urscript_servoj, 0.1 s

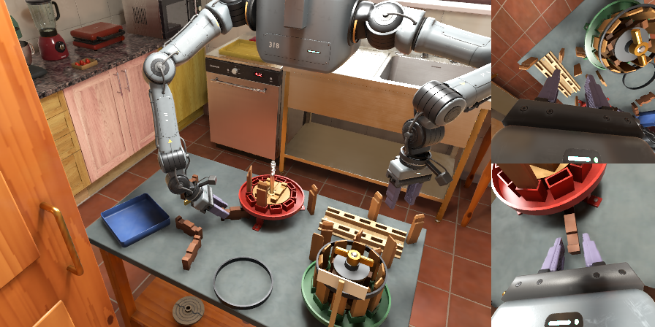R joints 66 23 -135 67 -19 41 -161, 352 -120 843, -43 56 -71, 80 60 -1, 37. L joints 43 83 -54 122 -84 -10 -8, 330 420 1101, 0 0 -100, 71 -71 0, 48. Torso joints 774. Base. Camera 1162 419 1731, -71 -40 -58, -49 87 0
servoj([1.1541, 0.4080, -2.3531, 1.1709, -0.3346, 0.7121, -2.8048]) # right
rq_move(156) # right
servoj([0.7548, 1.4564, -0.9393, 2.1380, -1.4596, -0.1659, -0.1439]) # left
rq_move(125) # left
set_torso([0.774])
set_base([0.000, 0.000, 0.0000])

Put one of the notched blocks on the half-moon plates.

servoj([1.1492, 0.3962, -2.3563, 1.1584, -0.3343, 0.7167, -2.8080]) # right
